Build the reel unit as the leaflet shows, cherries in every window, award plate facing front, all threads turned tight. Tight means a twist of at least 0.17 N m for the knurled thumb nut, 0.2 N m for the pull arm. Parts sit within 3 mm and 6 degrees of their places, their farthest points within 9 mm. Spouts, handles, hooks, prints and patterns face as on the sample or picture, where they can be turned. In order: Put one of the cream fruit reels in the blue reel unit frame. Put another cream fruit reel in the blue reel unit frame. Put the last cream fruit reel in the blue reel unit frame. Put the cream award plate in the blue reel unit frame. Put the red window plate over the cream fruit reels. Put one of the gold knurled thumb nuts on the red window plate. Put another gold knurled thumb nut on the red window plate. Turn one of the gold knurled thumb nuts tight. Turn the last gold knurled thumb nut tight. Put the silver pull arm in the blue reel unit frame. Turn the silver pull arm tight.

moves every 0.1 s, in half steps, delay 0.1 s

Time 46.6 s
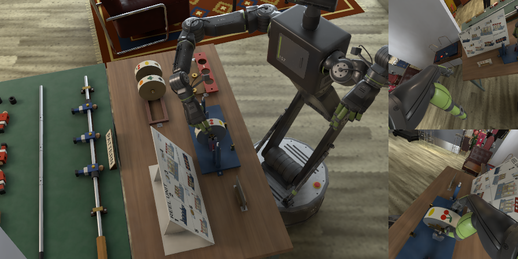C550 R496852544533594509521502402047t515515624i523577626m506577625r490542557l478541552e485801636 L610773483501600501580499561096t515512623i524395624m506394625r490460567l479461559e689767513

Rt500501500r500499506l500499504
Rt500503500l500500502
Rt500502500r500501503l500500502
Ri501500500r500500502l501499502
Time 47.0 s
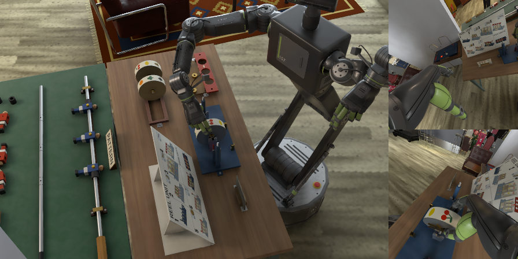C550 R496852544534594509521502402048t515515624i523578626m507578625r490540564l478540557e485801636 L610773483501600501580499561096t515512623i524395624m506394625r490460567l479461559e689767513

Rr500500502l501499502
hold
R501486504l500500501
R501468504
R501442504
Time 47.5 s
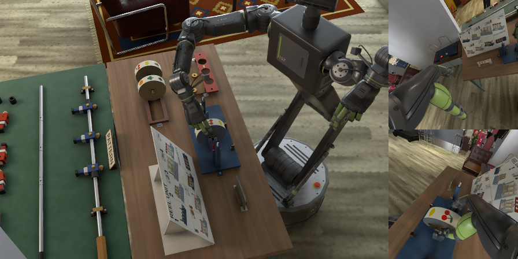C550 R497850544534594509521502402047t515516624i524578626m507578625r490540566l479539559e485800637 L610773482501600501580499561096t515512623i524395624m506394625r490460567l479461559e689767513

R501420504t500499500i500501500m500501500
R492414519498500507500t500496500i500504500m500504500
R475424544496500515500e498452544
R458450567494500522500
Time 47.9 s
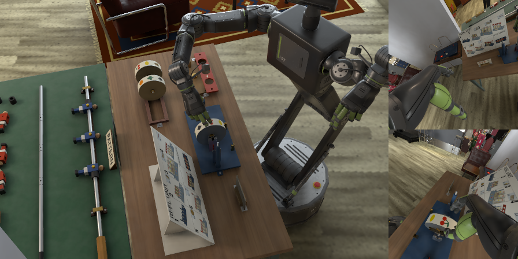C550 R495835546530595508521502402051t515514624i524580626m507580625r490540566l478539559e485791641 L610773482501600501580499561096t515512623i524395624m506394625r490460567l479461559e689767513

R449480581493500528500
R445500589493500530500
R445502589493498530500
R445502589493498530500e519496591
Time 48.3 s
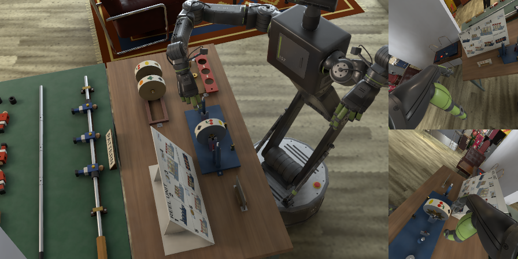C550 R483831563510599503521501402055t515512624i524581626m507582625r490540566l478539559e486790660 L610772483501600501580499561096t515512623i524395624m506394625r490460567l479461559e689767513

R445504587493500530500
R443504588491500532500
R445504589491500532500
R445504589494500532500
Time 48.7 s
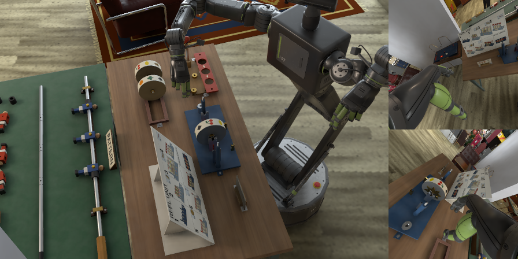C550 R470832582486599497521500402055t515512624i524581626m507582625r490540566l478539559e492791679 L610773483501600501580499561096t515512623i524395624m506394625r490460567l479461559e689767513

R445504589494500532500
R445504587493500530500
R445506587493500530500
R444510585493498530500
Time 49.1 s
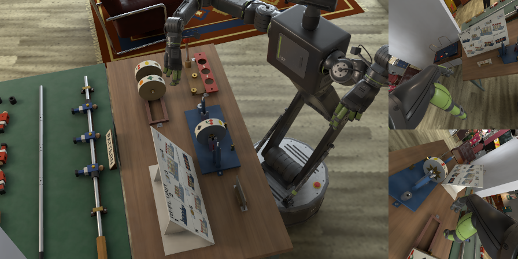C550 R457833601464593493521500402055t515512624i524581626m507582625r490540566l478539559e502794695 L610772483501600501580499561096t515512623i524395624m506394625r490460567l479461559e689767513

R444514585493498530500
R453534573493500528500
R465558554496500521500
R480562530498500511500
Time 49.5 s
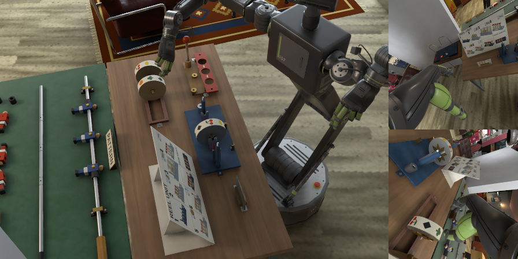C550 R446837616447584488521500402055t515512624i524581626m507582625r490540566l478539559e509795703 L610772483501600501580499561096t515512623i524395624m506394625r490460567l479461559e689767513

R490550513
R498530501498500501500
R500512497
R502500499
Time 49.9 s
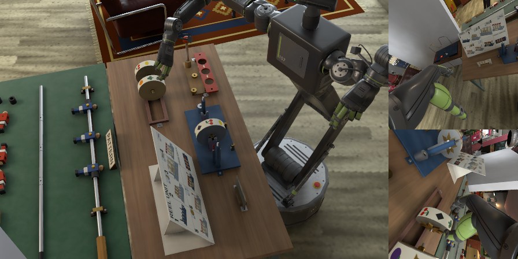C550 R444848620443581487521500402055t515512624i524581626m507582625r490540566l478539559e511796705 L610772483501600500580499561096t515512623i524395624m506394625r490460567l479461559e689767513

hold
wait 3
R500500497
hold
R500500497
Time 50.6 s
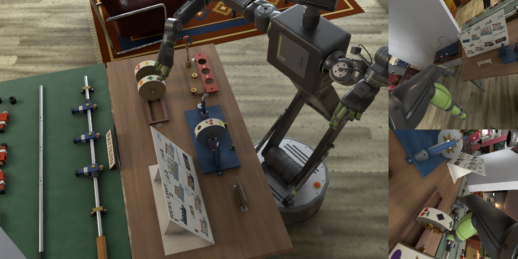C550 R444848619442581487521500402055t515512624i524581626m507582625r490540566l478539559e511796705 L610772483501600500580499561096t515512623i524395624m506394625r490460567l479461559e689767513

hold
hold
R502514503500502500500t500501500i500499500m500499500
R504532505
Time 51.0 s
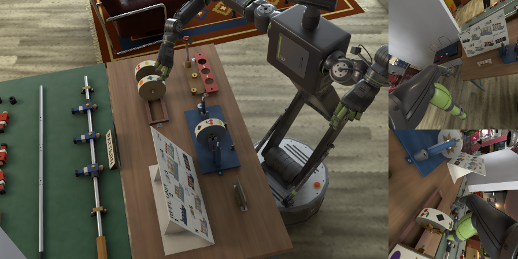C550 R443848619442581487521500402055t515512624i524581626m507582625r490540566l478539559e511796705 L610772483501600500580499561096t515512623i524395624m506394625r490460567l479461559e689767513

R504542505503502500500
R502540503
R500536500
R500530500
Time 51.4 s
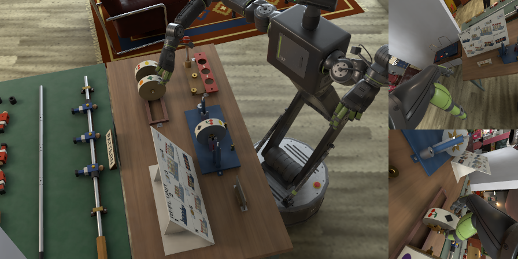C550 R444857620442581489520501402053t515513624i524581626m507581625r490540566l478539559e510797704 L610772483501600500580499561096t515512623i524395624m506394625r490460567l479461559e689767513

R500516500
R500504500
hold
hold
Rt500512500i500488500m500488500
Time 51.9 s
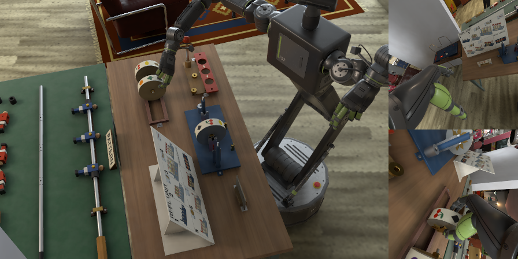C550 R444860620442581489520501402053t515513624i524581626m507581625r490540566l478539559e510797704 L610772483501600500580499561096t515512623i524395624m506394625r490460567l479461559e689767513

hold
Rt500511500i500487500m500488500
Rt500506500i500499500m500488500
Rt501513497i499492498m499494498r500500499l501501499
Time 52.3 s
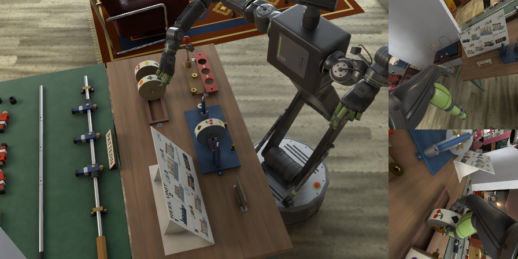C550 R444860620442581489520501402035t515521625i524571626m507571626r490540566l478539559e510797704 L610772483501600500580499561096t515512623i524395624m506394625r490460567l479461559e689767513

Rt503530490i498486495m499488494r500500497l501501497
Rt504542482i497480493m499483490
Rt504540483r500500497l501500497
Rt504540483i497477493m499479491r500500497l500500498
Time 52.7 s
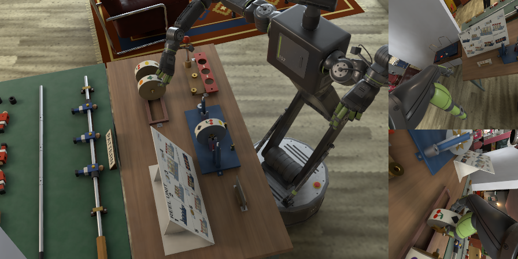C550 R444860620442581489520501402032t515523624i524570625m506570625r490540564l479540557e510797704 L610772483501600500580499561096t515512623i524395624m506394625r490460567l479461559e689767513

Rl500500498
Rr500500497l500500498
hold
Rr500501497l500501498
R500486500
R500468500
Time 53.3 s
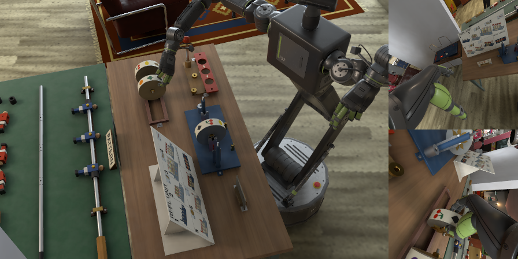C550 R444860620442581489520501402031t515523624i524569626m506570625r490541558l478540553e510797704 L610772483501600500580499561096t515512623i524395624m506394625r490460567l479461559e689767513

R502444499501500494500r500501498l500501498
R500426497502500483500
R501410494505498474500
R503400490506498468500r499501499e471488472
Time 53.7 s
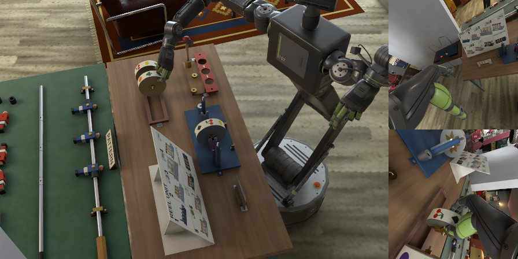C550 R444850620447584490520501402031t515523624i524569626m506570625r490542557l478541551e510796704 L610772483501600500580499561096t515512623i524395624m506394625r490460567l479461559e689767513

R507404480508498464500e461482459 Le499500498
R513418465508498464500e455480447
R521436452509498463500e450484437
R530452437509500463500e454480432
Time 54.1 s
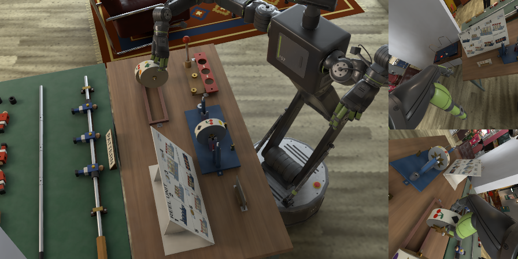C550 R447830614474596494522500402031t515523624i524569626m506570625r489542556l478541551e499792692 L610772483501600500580499561096t515512623i524395624m506394625r490460567l479461559e689767513

R535466426509500463500
R537472422508500464500
R538474421508500464500
R538476421508500464500
